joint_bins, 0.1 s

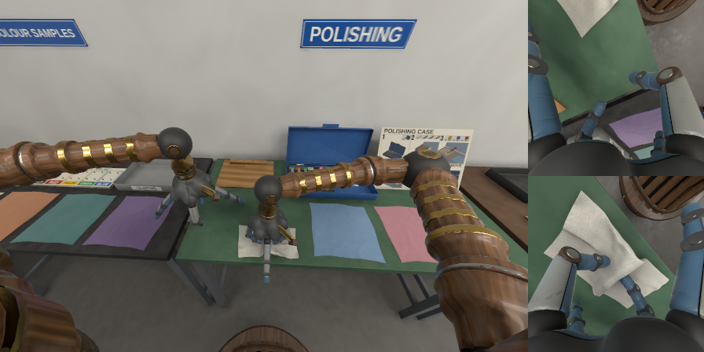R joints 27 88 -99 128 82 -85 12, 457 5 866, 0 0 -100, 0 100 0, 33, tips 0 -28 174, 132 0 168, 0 25 172, -133 0 168. L joints 63 95 -86 133 96 -89 85, 503 246 978, 0 0 -100, -97 -25 0, 70, tips 0 45 179, 146 0 158, 0 -44 179, -146 0 158. Torso joints 244. Base. Camera 120 5 1496, 75 3 -66, 4 -100 0

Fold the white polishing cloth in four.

128 128 128 128 128 128 128 13 128 129 128 126 128 129 128 128 128 129 128 129 128 128 128 128 128 128 128 91 128 128 128 128 128 128 128 128 128 128 128 128 128 128 128 128
